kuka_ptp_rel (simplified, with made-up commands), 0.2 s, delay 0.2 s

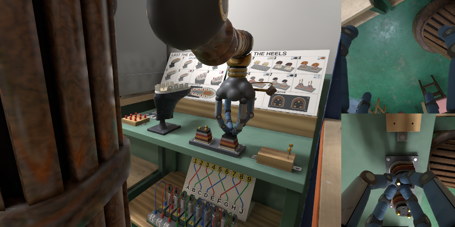R joints -1 -16 12 108 3 -92 -125, 407 -332 82, 0 0 -100, -42 91 -1, 16, tips 0 -18 179, 18 0 179, 0 18 179, -18 0 178. L joints 98 -36 -52 137 -29 -110 27, 348 353 277, 0 0 -100, 0 -100 0, 195, tips 0 110 179, 110 0 179, 0 -110 179, -110 0 179. Torso joints 650. Base. Camera -295 -320 321, 92 29 -27, 30 -96 0

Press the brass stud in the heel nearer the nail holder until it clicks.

R: PTP_REL {A1 0.20, A2 0.59, A3 0.76, A4 0.20, A5 0.09, A6 -0.83, A7 -0.92}
